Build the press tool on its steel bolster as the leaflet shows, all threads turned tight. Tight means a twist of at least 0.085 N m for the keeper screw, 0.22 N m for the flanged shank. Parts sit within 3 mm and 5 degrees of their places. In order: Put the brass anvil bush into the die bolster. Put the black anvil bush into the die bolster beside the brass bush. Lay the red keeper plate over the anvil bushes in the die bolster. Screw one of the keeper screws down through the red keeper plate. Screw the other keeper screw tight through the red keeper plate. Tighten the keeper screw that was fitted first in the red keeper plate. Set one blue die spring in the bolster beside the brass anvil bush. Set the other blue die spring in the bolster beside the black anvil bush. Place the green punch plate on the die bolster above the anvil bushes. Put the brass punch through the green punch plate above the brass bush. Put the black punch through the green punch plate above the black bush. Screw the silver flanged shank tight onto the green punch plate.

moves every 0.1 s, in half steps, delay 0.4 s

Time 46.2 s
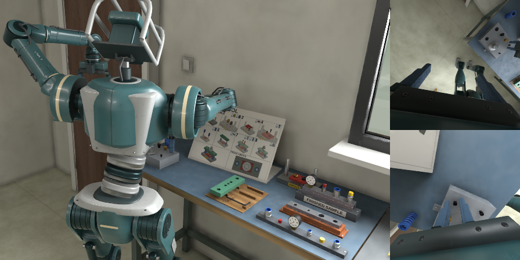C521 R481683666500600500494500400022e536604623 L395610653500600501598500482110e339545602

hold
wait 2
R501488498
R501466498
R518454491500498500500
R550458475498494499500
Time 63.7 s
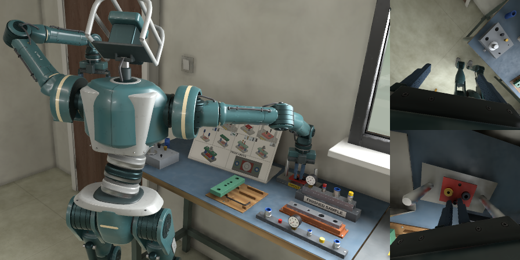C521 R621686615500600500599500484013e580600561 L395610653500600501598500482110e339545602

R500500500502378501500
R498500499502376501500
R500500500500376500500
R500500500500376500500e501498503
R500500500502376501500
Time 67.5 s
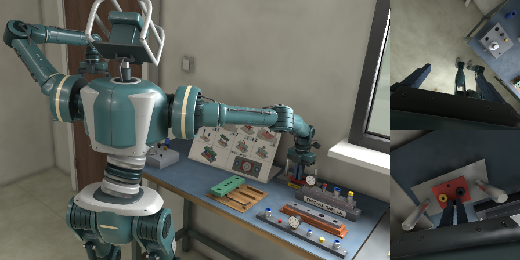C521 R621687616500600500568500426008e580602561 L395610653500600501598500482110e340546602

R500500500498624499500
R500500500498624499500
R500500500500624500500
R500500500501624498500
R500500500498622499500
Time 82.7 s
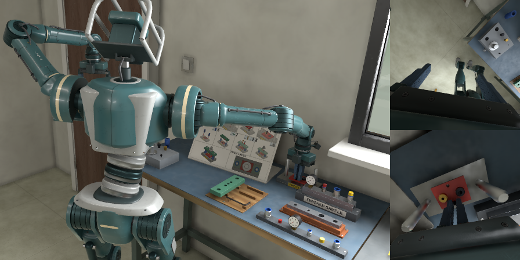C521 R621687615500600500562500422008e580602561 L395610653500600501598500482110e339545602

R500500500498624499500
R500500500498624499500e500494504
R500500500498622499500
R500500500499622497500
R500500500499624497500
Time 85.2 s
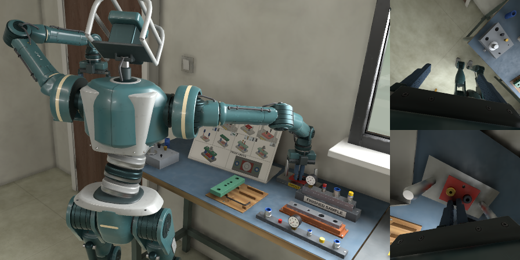C521 R621688615500600500599500487008e580600563 L395610653500600501598500482110e339545602

R500500500500500500507
hold
hold
hold
R500494500
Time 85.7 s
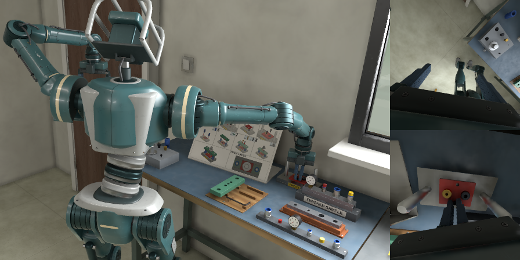C521 R621688615500600500594500466008e580600563 L395610653500600501598500482110e339545602

R502484501
R502480501
hold
hold
hold
R482488496500492500507
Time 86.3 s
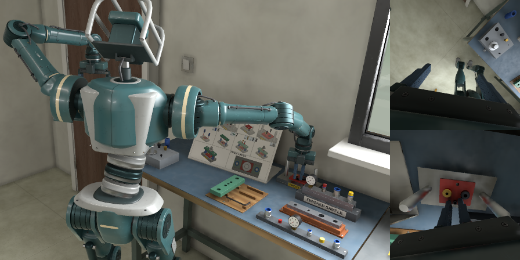C521 R621686615500600500594500466015e580599562 L395610653500600501598500482110e340545602

R461478493500482500500
R435478487500472500500
R415486484500464500500
R399492483500458500500
R394496485500454500500
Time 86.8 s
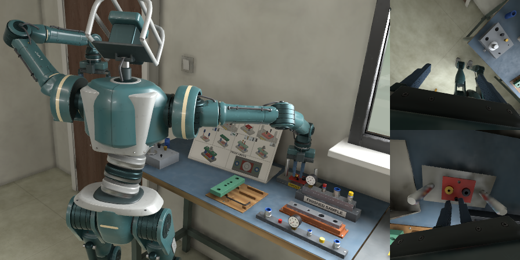C521 R619683615500600500595500469022e580598560 L395610653500600501598500482110e340545602

R391498492499452502500
R390498503499450502500
R392496517499446502500
R395494525499444502500
R397494531499444502500
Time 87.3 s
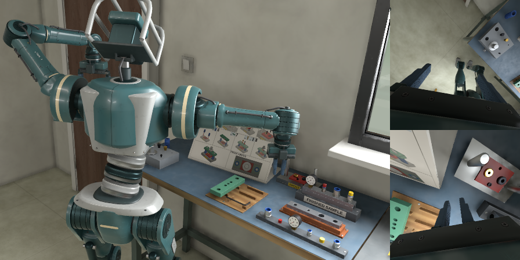C521 R595680611501600500600499504022e580599544 L395610653500600501598500482110e340545602

R397494535501444503500
R396492537501442503500e502484565 Le498500499
R399492536499442502500
R401490537500442500500
R397494535499440502500
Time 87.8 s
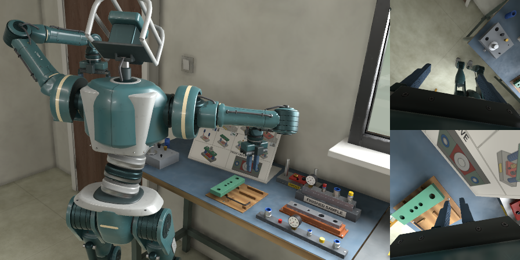C521 R567679617501600500586499551022e580598547 L395610653500600501598500482110e340545602

R399494536499440502500
R399494536500440500500e474486596
R398492538502442501500e468482596
R399492536501442503500
R399492536499444502500
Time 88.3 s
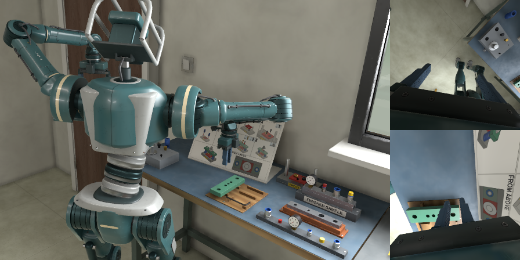C521 R540677627500600500547500588022e579595567 L395610653500600501598500482110e339545602

R399494536500444500500
R400492539502446501500
R399492536501446503500e430494582
R399494536499448502500
R399492536500450500500
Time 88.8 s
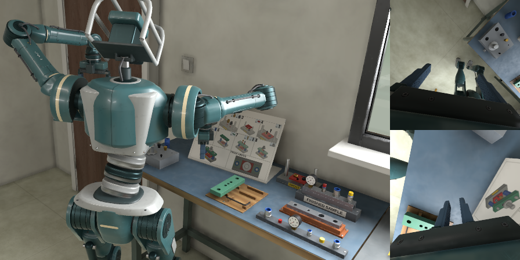C521 R514675637500600500496500600022e570592592 L395610653500600501598500482110e339545602

R401494537500454500500
R403496536502458501500
R414504532501464503500
R431514525501470503500
R457524515500482500500
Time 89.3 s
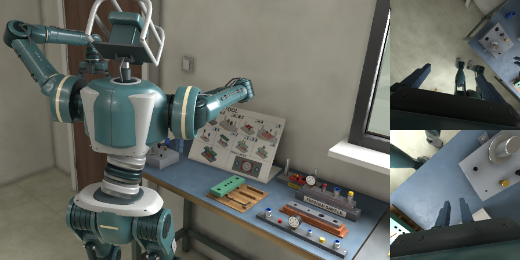C521 R487673646501600500450501586022e551591614 L395610653500600501598500482110e340546602

R480528508500490500500
R496520503
R500508500
R500502500502500501500
hold
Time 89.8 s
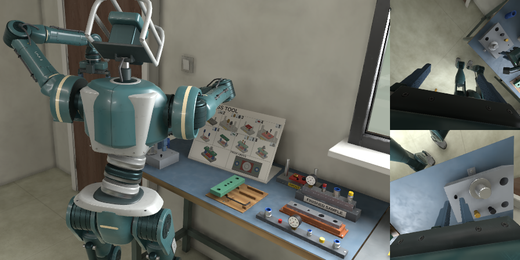C521 R469676653500600499429501570022e534595624 L395610653500600501598500482110e340546602

hold
hold
hold
R500510500e496500503
R501518498e494502504
R499520497
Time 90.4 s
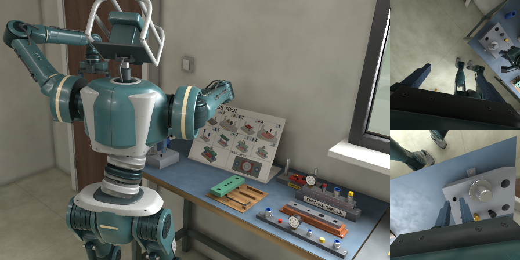C521 R469678653500600500428500569022e533597625 L395610653500600501598500482110e340546602

R500516500
R499512502
R500508500
R500504500
hold
hold
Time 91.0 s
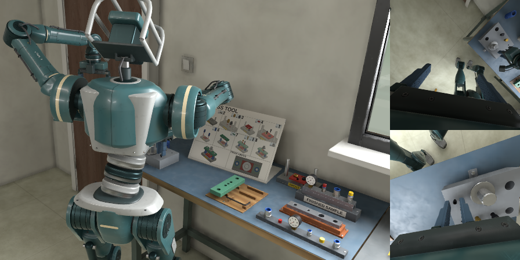C521 R469682653500600500428500569022e532598625 L395610653500600501598500482110e339545602

hold
R501500498500500500478
hold
R500500500
hold
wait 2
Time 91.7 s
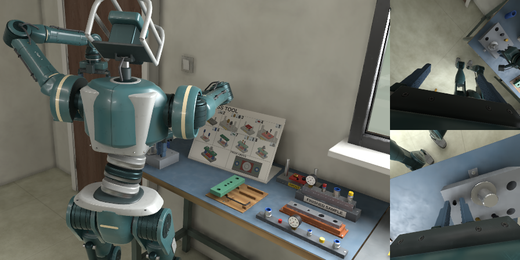C521 R469683653500600500428500569022e532598625 L395610653500600501598500482110e339545602

R500488500
R500466500500498500500
R521454492500490500500
R555460482500476500500
R583474471500466500500
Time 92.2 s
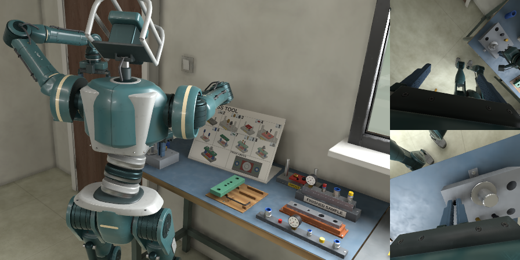C521 R469683653500600500428500569008e532598625 L395610653500600501598500482110e339545602

R599488465498458499500
R602496462498454499500
R604502463498452499500
R604502463500450500500e574490427
R604502463500448500500e571488421
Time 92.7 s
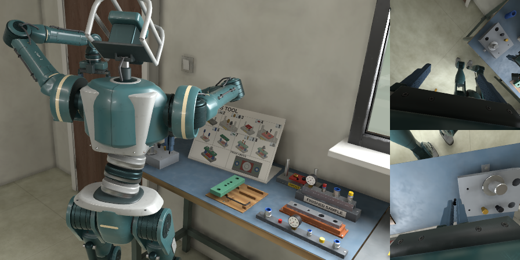C521 R481674648500600501416499555008e542593620 L395610653500600501598500482110e339545602

R602500462499446502500
R602500462499444502500
R602502462500442500500
R603502465501442498500
R601502464500440500500
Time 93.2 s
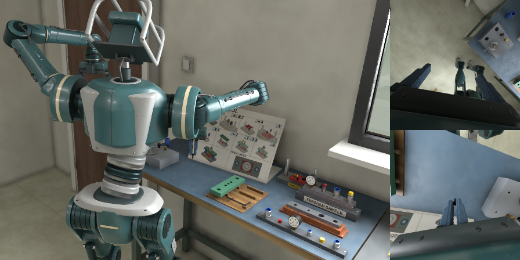C521 R508674639500600500401500513008e563590601 L395610653500600501598500482110e339546602

R603502465498438499500
R604500463498438499500
R604500463500440500500
R604502463500440500500
R603500465500438500500
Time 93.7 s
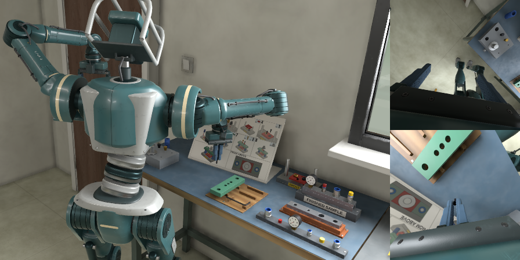C521 R535675629499600500408499461008e577592575 L395610653500600501598500482110e339545602

R603500465500438500500
R603502465500440500500
R604502467500440500500
R605500475501442498500
R606500486501442498500
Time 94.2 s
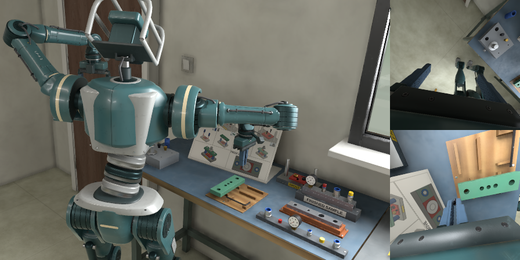C521 R563675619499600500442499419008e580596552 L395610653500600501598500482110e339545602

R608500500500444500500
R608500516500446500500
R605498530500448500500
R604500538501450498500
R603500540501454498500e499488590 Le500502500
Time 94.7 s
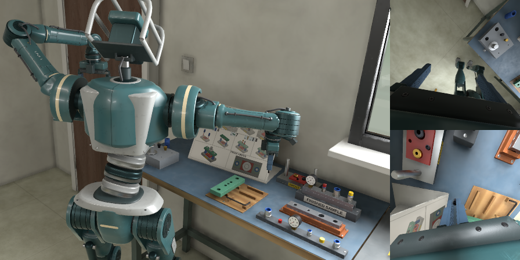C521 R591675612500600500490500401008e579599541 L395610653500600501598500482110e339545602

R593506537501458498500
R581512534501464498500
R556526522501474498500
R528534511501486498500
R509530504501494498500
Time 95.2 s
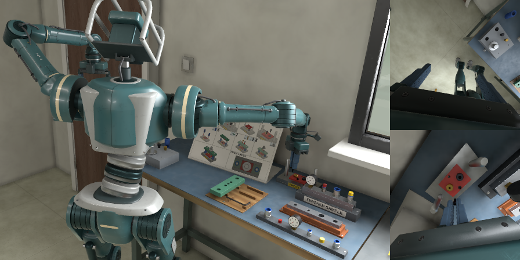C521 R618675620499600500533500406008e580597558 L395610653500600501598500482110e339545602

hold
hold
hold
hold
hold
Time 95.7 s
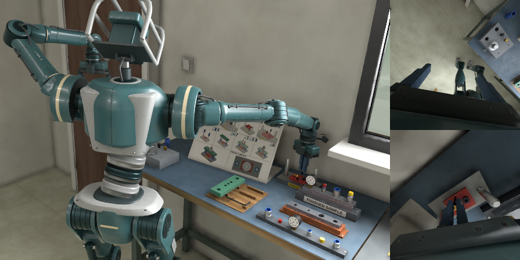C521 R628681624500600500548500412008e577601574 L395610653500600501598500482110e339546602

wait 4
R501504498
R501508498
R501510498
R500510500
R500510500
R499510502
hold
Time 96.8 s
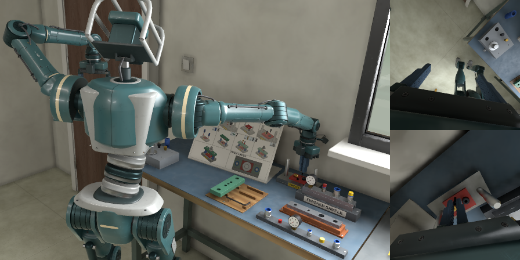C521 R628682624500600500548500412008e577601574 L395610653500600501598500482110e339546602

R500502500
hold
hold
R500506500
R500512500
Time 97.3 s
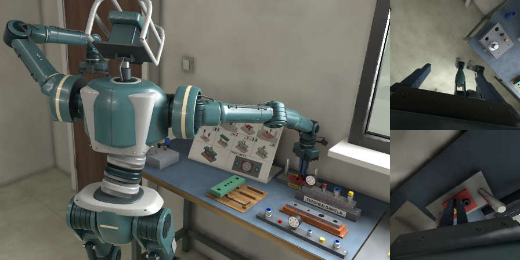C521 R628685624500600500548500412008e577603575 L395610653500600501598500482110e339546602

R500512500
R500510500
hold
R500504500500508500500
R500504500499548502500
R499504502500592500500
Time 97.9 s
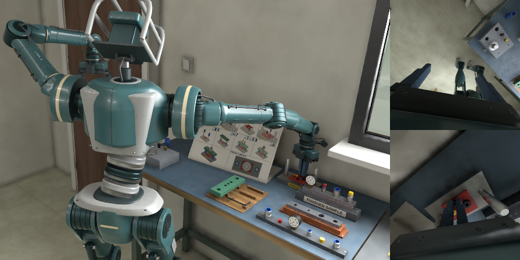C521 R628686624500600500548500412008e577604576 L395610653500600501598500482110e339546602

R499504502498616499500
R499504502498622499500
R499504502500624500500
R499504502500624500500
R502504501500622500500
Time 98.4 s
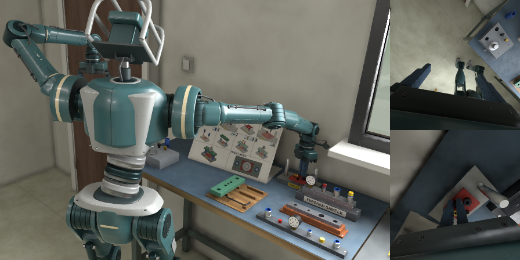C521 R628687623500600500517500401008e576604576 L395610653500600501598500482110e339546602

R502504501500622500500
R502504501499622497500
R502504501499624497500
R502504501500624500500
R502504501500624500500
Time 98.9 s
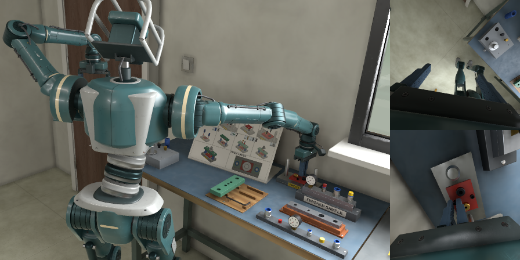C521 R628687624500600500420500440008e576604577 L395610653500600501598500482110e339546602

R502504501499622497500
R502504501499622497500
R503504499501624498500
R503504499500624500500
R501504498498622499500
